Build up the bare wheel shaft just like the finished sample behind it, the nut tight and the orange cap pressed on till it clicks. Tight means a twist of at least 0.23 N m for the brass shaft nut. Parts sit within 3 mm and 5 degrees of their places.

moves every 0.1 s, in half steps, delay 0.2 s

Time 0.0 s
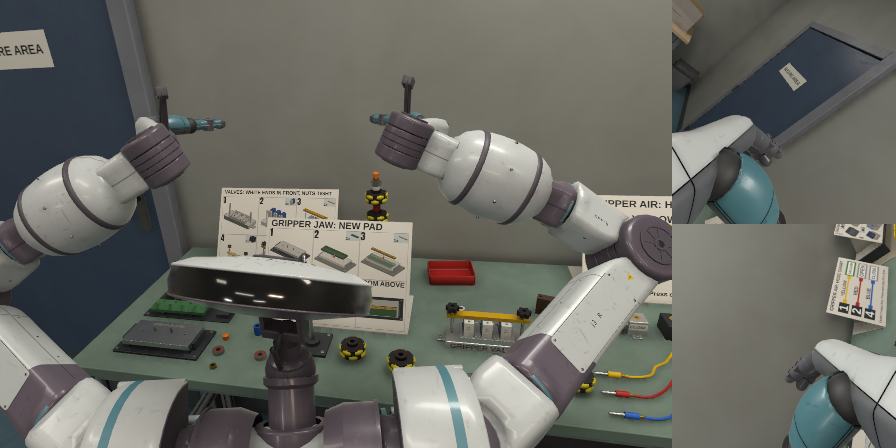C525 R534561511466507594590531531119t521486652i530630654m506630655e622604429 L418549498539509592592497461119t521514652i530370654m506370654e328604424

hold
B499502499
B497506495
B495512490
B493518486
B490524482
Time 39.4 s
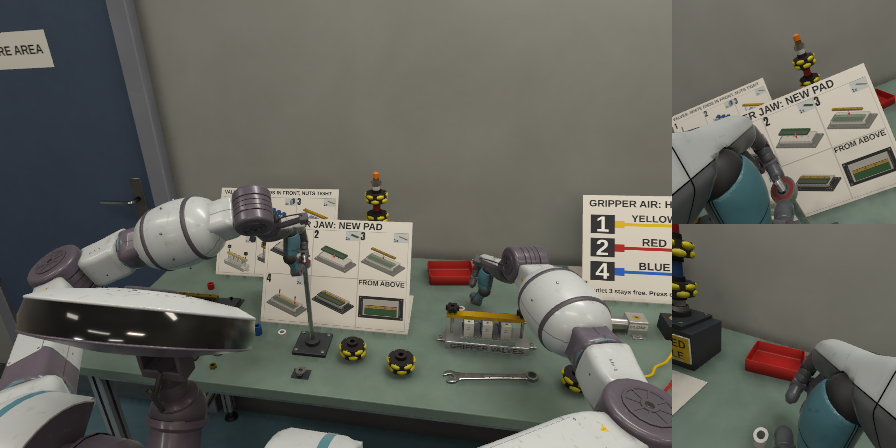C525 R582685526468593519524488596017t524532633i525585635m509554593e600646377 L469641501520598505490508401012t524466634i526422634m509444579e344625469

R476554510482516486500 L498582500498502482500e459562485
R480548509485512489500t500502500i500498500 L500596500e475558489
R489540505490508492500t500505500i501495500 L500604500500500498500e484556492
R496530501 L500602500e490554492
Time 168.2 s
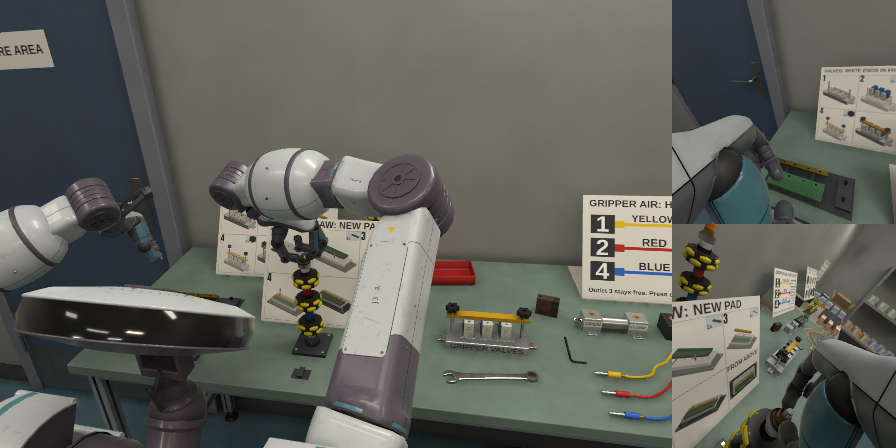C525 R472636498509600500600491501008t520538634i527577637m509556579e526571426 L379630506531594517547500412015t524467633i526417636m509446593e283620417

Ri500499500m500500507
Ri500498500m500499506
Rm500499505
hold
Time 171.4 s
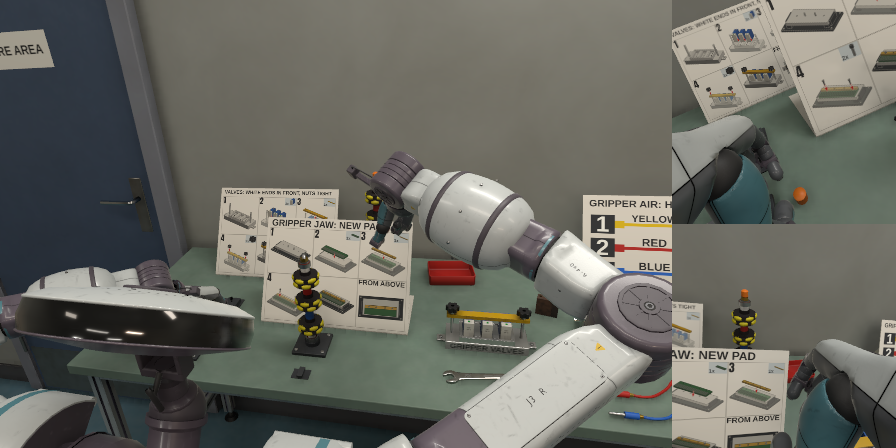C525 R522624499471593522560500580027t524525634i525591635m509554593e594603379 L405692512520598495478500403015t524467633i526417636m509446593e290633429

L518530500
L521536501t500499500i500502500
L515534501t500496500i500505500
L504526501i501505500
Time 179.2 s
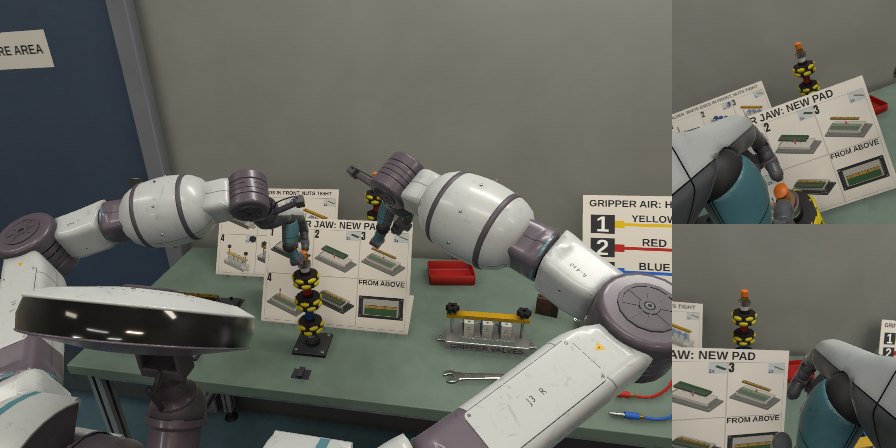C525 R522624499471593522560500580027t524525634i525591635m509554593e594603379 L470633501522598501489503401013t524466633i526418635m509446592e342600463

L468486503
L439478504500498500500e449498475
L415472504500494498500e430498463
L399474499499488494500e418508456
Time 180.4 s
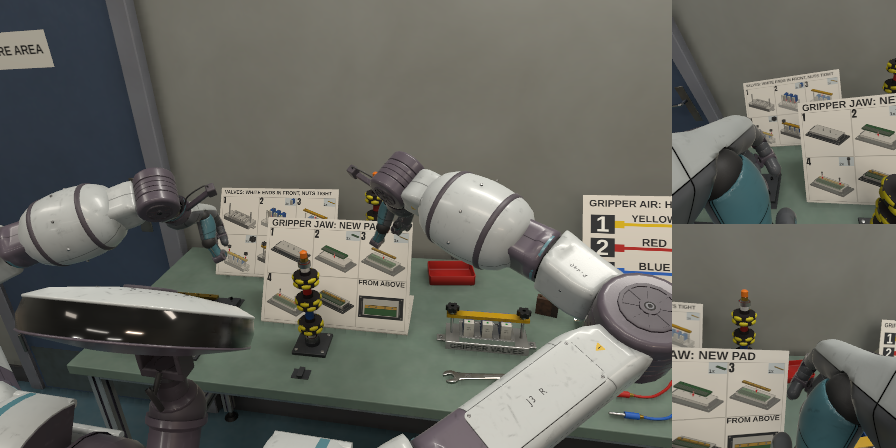C525 R521624499471593522560500580027t524525634i525591635m509554593e594603379 L421626497534594508520501402027t524474633i525409635m509446593e301608437

L496502501
hold
L500500500500500500500
hold
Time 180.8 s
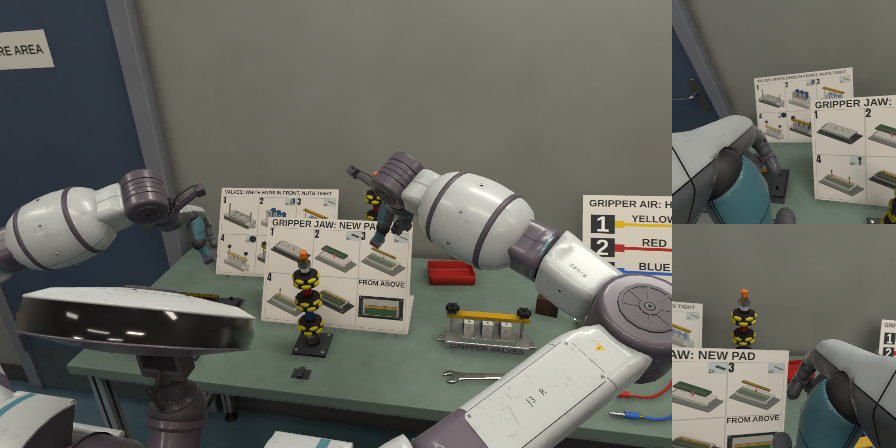C525 R522625499471593522560500580027t524525634i525591635m509554593e594603379 L418626497534594507522500402027t524474633i525409635m509446593e300609436

hold
hold
hold
hold
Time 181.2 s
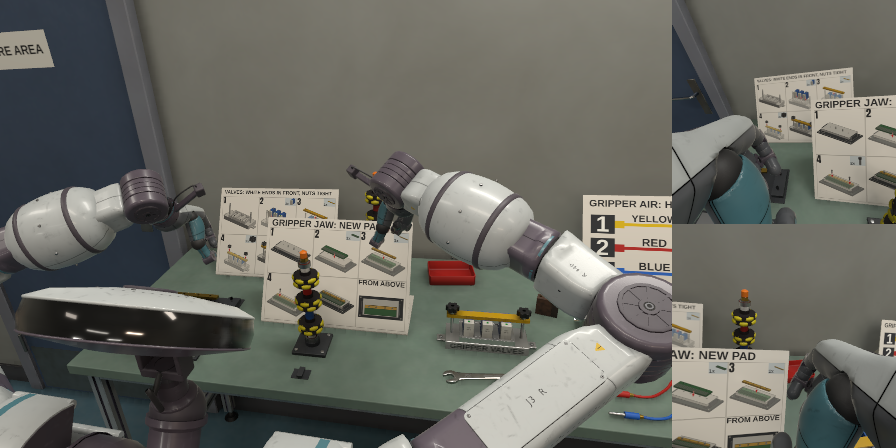C525 R522624499471593522560500580027t524525634i525591635m509554593e594603379 L418626497534594508522500402027t524474633i525409635m509446593e300609436

hold
hold
hold
hold
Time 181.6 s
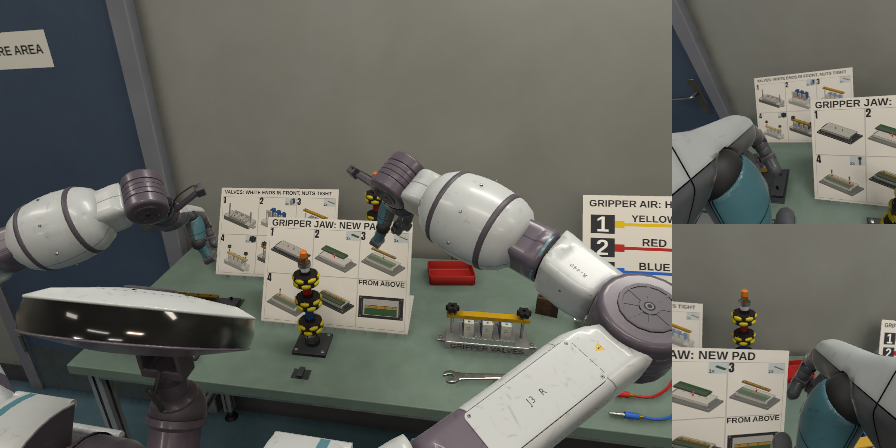C525 R522624499471593522560500580027t524525634i525591635m509554593e594603379 L418626497534594508522500402027t524474633i525409635m509446593e300609436

hold
hold
hold
hold
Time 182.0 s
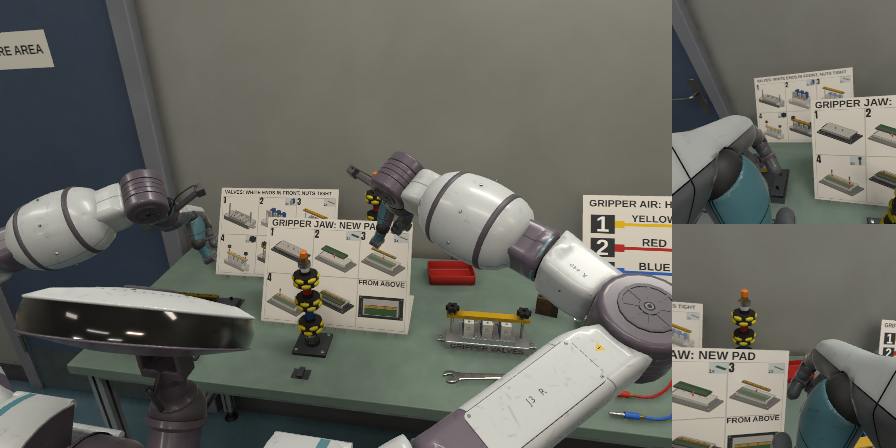C525 R522624499471593522560500580027t524525634i525591635m509554593e594603379 L418626497534594508522500402027t524474633i525409635m509446593e300609436

done
